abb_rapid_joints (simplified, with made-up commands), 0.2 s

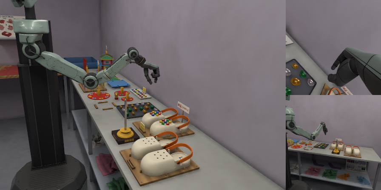R joints -73 55 77 9 -85 -26, 267 768 243, 19 18 -96, -15 98 16, 8, tips 20 37 149, 21 75 150, 8 53 90, -13 48 80. Torso joints 542. Base. Camera 1660 102 667, -87 37 -33, 38 93 4
MoveAbsJ [-73.4,54.5,77.0,8.8,-84.8,-25.8], v10, fine, tool0;
g_MoveTo 8.1;
Set_thumb [19.6,36.9,148.6];
Set_index [20.7,75.5,150.1];
Set_middle [7.6,52.9,90.0];
Set_ring [-13.2,48.4,79.5];
Set_torso [542.5];
Set_base [0.0,0.0,0.0];

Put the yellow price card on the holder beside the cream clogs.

MoveAbsJ [-73.3,54.5,76.9,8.9,-84.8,-25.9], v40, fine, tool0;
g_MoveTo 8.6;
Set_thumb [19.8,36.2,149.1];
Set_index [21.2,75.8,150.3];
Set_middle [7.6,52.8,90.0];
Set_ring [-13.5,48.3,80.4];
Set_base [-6.5,0.0,0.0];
